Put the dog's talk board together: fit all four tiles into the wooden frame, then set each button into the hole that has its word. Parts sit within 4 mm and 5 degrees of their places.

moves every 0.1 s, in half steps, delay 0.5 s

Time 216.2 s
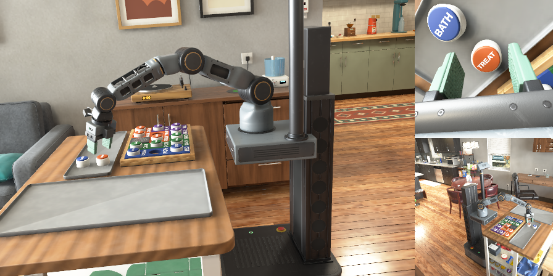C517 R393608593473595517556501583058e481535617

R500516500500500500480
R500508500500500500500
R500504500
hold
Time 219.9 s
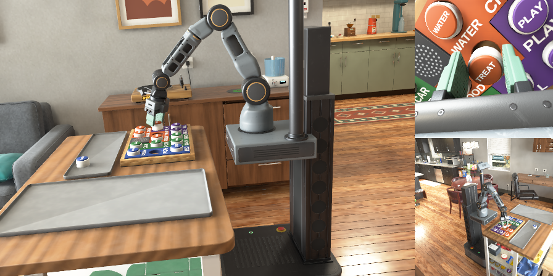C517 R436603660474595517555500583045e513499647

R500532500500504500500
R500520500
R500512500500500500510
R500506500
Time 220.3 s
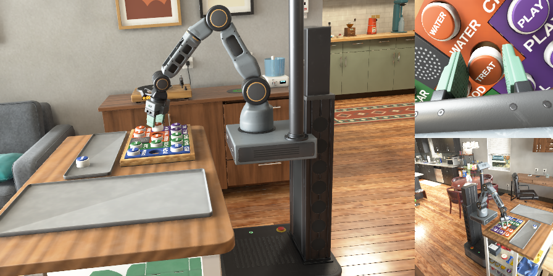C517 R436606660475595518558501581045e511500647

hold
hold
hold
hold
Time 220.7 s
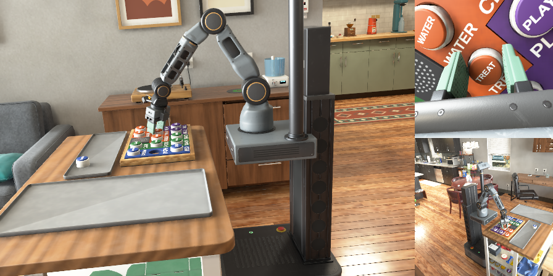C517 R436612660475595518561501579045e507502647

R500480500
R499462498
R486466489501498502500
R468480473501496502503
R440484453504490503500
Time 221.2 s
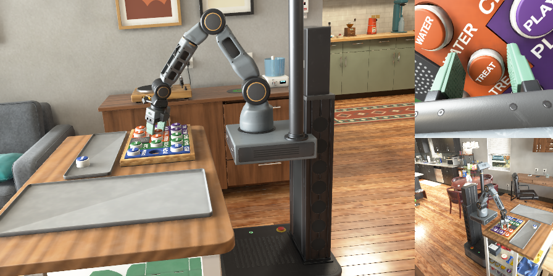C517 R436612660475595518561500579055e506502647

R416480433504486505500
R400486418503484507500
R397494411503484507500
R399498410504484509500
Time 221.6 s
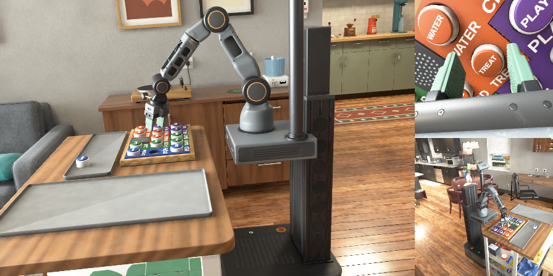C517 R435607659474595518560501580055e509501647

R402498407504482509500
R403498402505480511500
R408498397503478512500
R414498390503476512500
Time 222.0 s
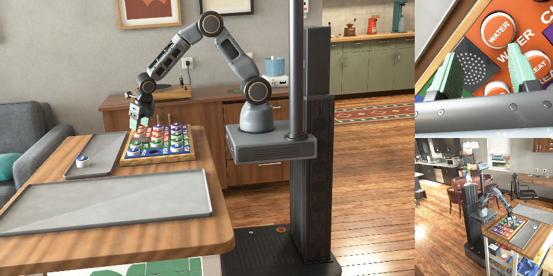C517 R418603646470594518553500585058e501506642

R422500389503476512500
R431506389504476514500
R443514401501478513500
R462518427501484511500
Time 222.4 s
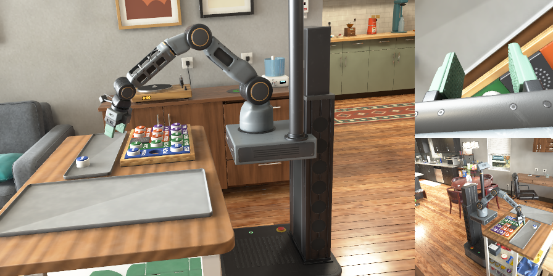C517 R397603626462591517541500591058e489517633

R477516456501490506500
R489508481
R496504495
hold
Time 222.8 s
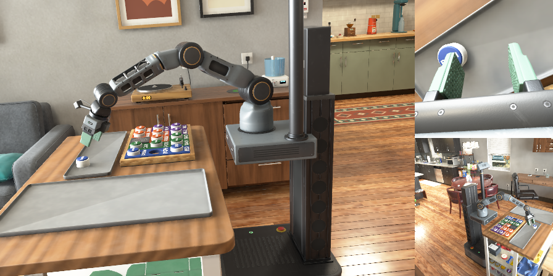C517 R380603602452587513525500597058e480533622

hold
R500512500
R500526500
R500532500
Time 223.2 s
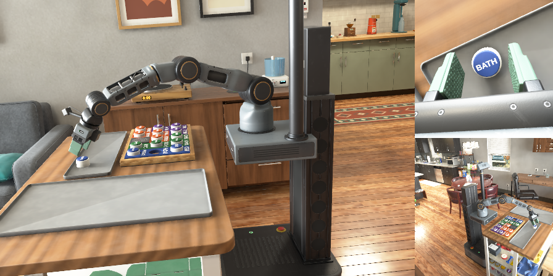C517 R374606591448585509517500599058e477543617

R500526500
R500520500
R500514500498500501480
R500508500
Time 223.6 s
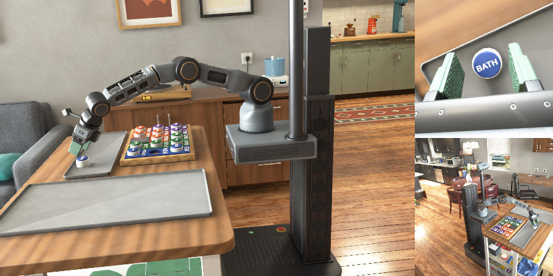C517 R374607591447585509517500599058e477543617

R500504500
R500504500
hold
hold
